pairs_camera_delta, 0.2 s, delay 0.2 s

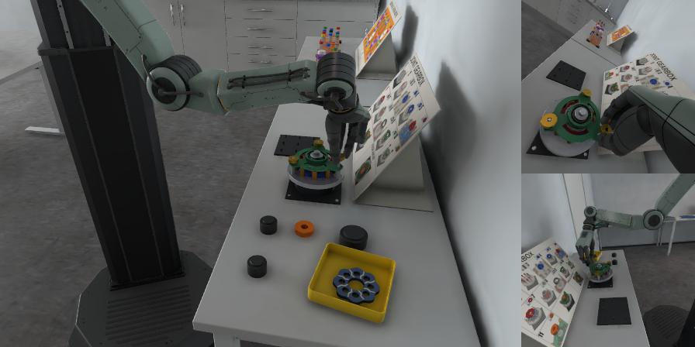R 189 -47 946, 2 84 54, 51 -47 72, 17, tips 20 39 148, 31 74 150, 8 75 149, -13 51 67. Base. Camera 603, -2 -84 -54

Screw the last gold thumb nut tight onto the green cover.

position x=-1 y=+6 z=+3 rotation rx=+0.0 ry=+0.0 rz=+0.1 grip=-15 thumb thumb_x=+2 thumb_y=+14 thumb_z=-4 index index_x=-1 index_y=-7 index_z=-2 middle middle_x=+0 middle_y=-7 middle_z=-3 ring ring_x=+0 ring_y=-1 ring_z=+0 | base forward=+0 left=+0 turn_left=+0.0
